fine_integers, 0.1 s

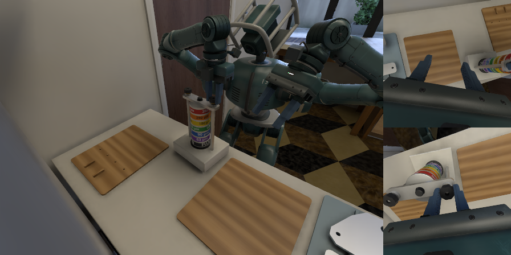R 410 -55 292, -1 0 -100, 23 97 0, 27. L 492 128 321, 47 -34 -81, -59 -81 0, 63. Base. Camera 914 168 573, -69 -43 -59, -50 86 -4
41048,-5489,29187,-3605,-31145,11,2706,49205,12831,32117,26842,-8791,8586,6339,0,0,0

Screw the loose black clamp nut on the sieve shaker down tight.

41049,-5475,29193,-10348,-29676,68,1603,49170,12809,32105,26841,-8792,8588,6339,3,-1,0
